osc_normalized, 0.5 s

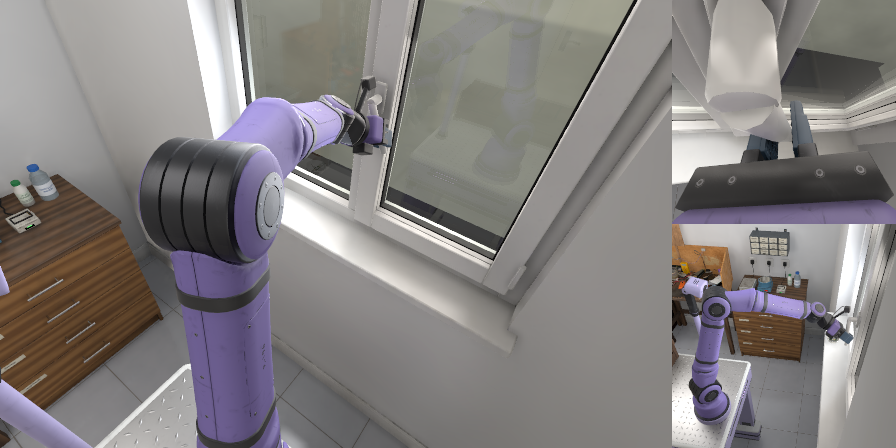R 878 119 1389, 84 -23 -50, 1 -90 44, 17. Camera 186 -204 1816, 62 38 -69, 58 -82 6

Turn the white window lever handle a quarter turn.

[0.002, -0.131, 0.130, -0.538, -0.004, 0.005, 1.00]
